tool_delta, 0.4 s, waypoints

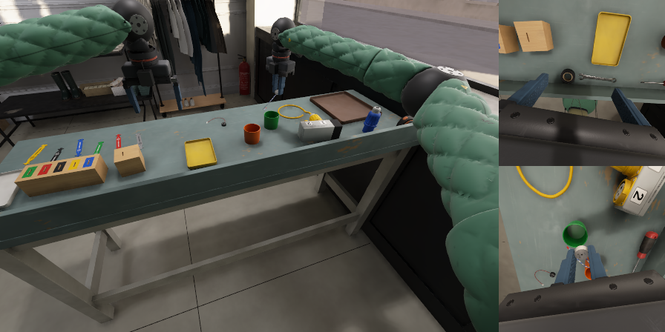R 119 362 874, 0 100 0, 64 0 -77, 22. L -266 292 586, 0 100 0, 99 0 17, 110. Camera 543, 0 67 74, 100 0 0

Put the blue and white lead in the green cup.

R523520502500500500490 L500500500
